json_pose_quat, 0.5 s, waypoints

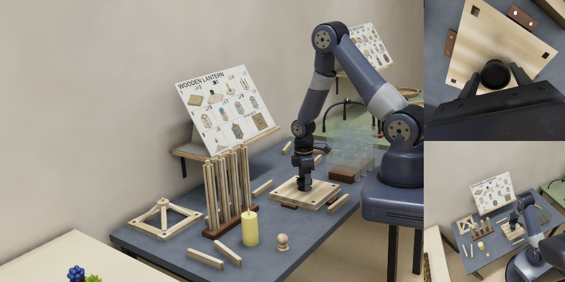R 414 -98 770, 0 0 -100, -54 84 0, 71. Base. Camera -58 1351 1462, 49 -82 -31, -87 -48 -9
{"arm": {"position": [0.414, -0.098, 0.770], "rotation": [0.001, -0.279, 0.960, 0.000], "gripper": 0.071}, "base": [0.000, 0.000, 0.000]}

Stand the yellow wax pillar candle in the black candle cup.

{"arm": {"position": [0.421, -0.052, 0.838], "rotation": [0.002, -0.234, 0.972, 0.000]}}
